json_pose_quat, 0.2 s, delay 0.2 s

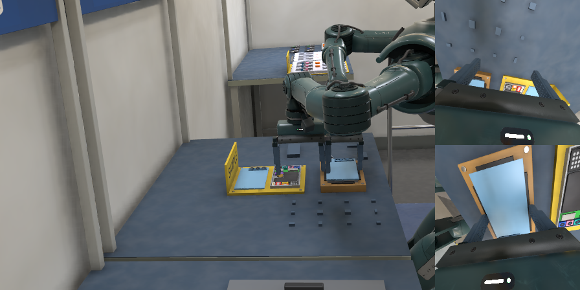R 268 98 39, 0 0 -100, 94 34 0, 87. L 299 299 97, 0 0 -100, 94 35 0, 110. Base. Camera -234 1605 592, 49 -83 -29, -87 -48 -9
{"right": {"position": [0.268, 0.098, 0.039], "rotation": [0.001, -0.575, -0.818, 0.000], "gripper": 0.087}, "left": {"position": [0.299, 0.299, 0.097], "rotation": [0.001, 0.571, 0.821, -0.002], "gripper": 0.110}, "base": [0.000, 0.000, 0.000]}

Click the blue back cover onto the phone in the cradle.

{"right": {"position": [0.268, 0.099, 0.050], "gripper": 0.058}}
